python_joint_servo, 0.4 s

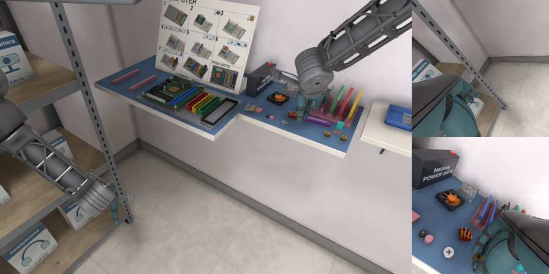R joints 32 89 -98 118 -14 -46 124, 287 -459 927, 0 0 -100, 90 -44 0, 7, tips 15 36 124, 24 59 125, 6 58 125, -10 42 56. L joints -9 7 -83 44 -47 -63 145, 75 111 632, -1 0 -100, -88 -48 1, 96, tips 15 12 123, 21 -106 124, 4 -106 125, -13 -107 122. Torso joints 577. Camera -371 -267 1364, 76 11 -64, 15 -99 0
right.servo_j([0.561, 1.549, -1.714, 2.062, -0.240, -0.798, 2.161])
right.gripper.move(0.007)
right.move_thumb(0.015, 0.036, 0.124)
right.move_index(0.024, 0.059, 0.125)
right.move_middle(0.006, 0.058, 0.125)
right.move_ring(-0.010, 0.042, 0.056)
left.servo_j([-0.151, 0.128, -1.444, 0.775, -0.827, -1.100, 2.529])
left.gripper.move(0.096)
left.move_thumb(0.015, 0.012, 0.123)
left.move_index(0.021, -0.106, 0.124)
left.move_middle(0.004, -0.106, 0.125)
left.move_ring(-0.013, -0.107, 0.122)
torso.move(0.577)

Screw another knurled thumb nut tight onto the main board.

right.servo_j([0.617, 1.510, -1.637, 2.204, -0.085, -0.896, 1.913])
right.gripper.move(0.000)
right.move_thumb(0.015, 0.046, 0.121)
right.move_index(0.023, 0.054, 0.123)
right.move_middle(0.006, 0.052, 0.122)
right.move_ring(-0.010, 0.042, 0.057)
left.servo_j([-0.151, 0.129, -1.444, 0.776, -0.827, -1.100, 2.529])
